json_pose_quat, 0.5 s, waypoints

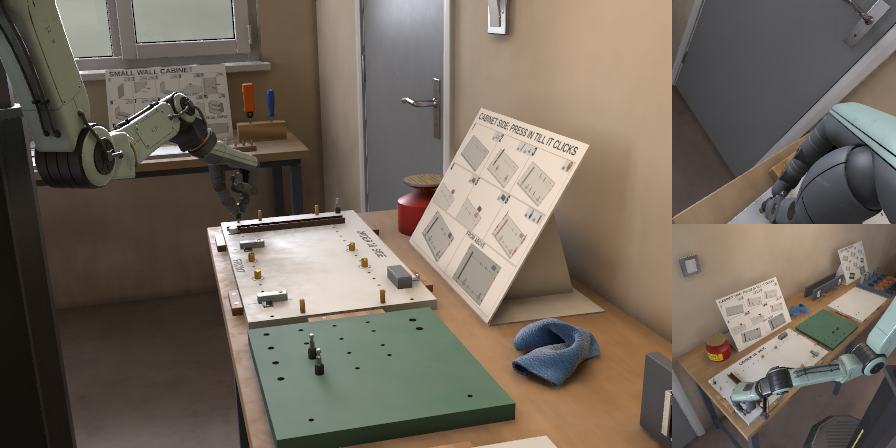R -48 585 33, 2 7 -100, 32 94 8, 0, tips 20 47 148, 22 67 150, 8 54 76, -13 51 67. Base. Camera 1021 -616 457, -54 79 -28, 83 55 -4
{"arm": {"position": [-0.048, 0.585, 0.033], "rotation": [0.006, 0.163, 0.986, 0.038], "gripper": 0.000, "thumb": [0.020, 0.047, 0.148], "index": [0.022, 0.067, 0.150], "middle": [0.008, 0.054, 0.076], "ring": [-0.013, 0.051, 0.067]}, "base": [0.000, 0.000, 0.000]}

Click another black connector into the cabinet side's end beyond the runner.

{"arm": {"position": [-0.048, 0.583, 0.014], "thumb": [0.022, 0.056, 0.145], "index": [0.023, 0.058, 0.147]}}
